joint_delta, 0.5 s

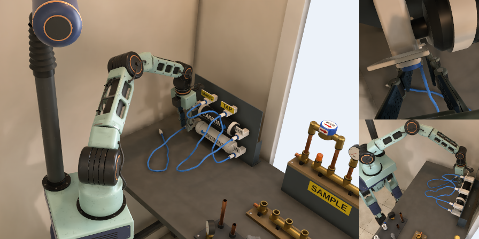R joints -63 61 -34 67 32 52 9, 521 462 78, 17 5 -98, 32 -95 1, 29. Torso joints 420. Base. Camera -206 -1016 1226, 35 75 -56, 92 -39 6

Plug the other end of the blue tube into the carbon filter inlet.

R484464501537489502486501 B500500500
